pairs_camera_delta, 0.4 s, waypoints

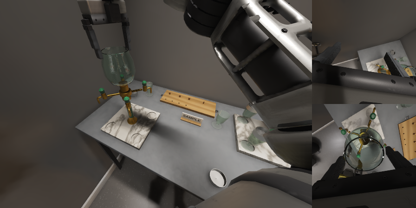R -139 -182 351, 0 74 68, 62 -53 58, 104. L -369 -191 152, -43 14 89, 80 -41 45, 110. Base. Head -20 43. Camera 509, 0 -73 -68

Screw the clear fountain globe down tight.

R: position x=+0 y=+0 z=-1 rotation rx=+0.0 ry=-36.2 rz=-33.5 | L: position x=+0 y=+1 z=-1 rotation rx=+0.1 ry=+0.0 rz=+0.1 | base forward=+0 left=+0 turn_left=+0.0 | head pan=+0.2 tilt=-0.1
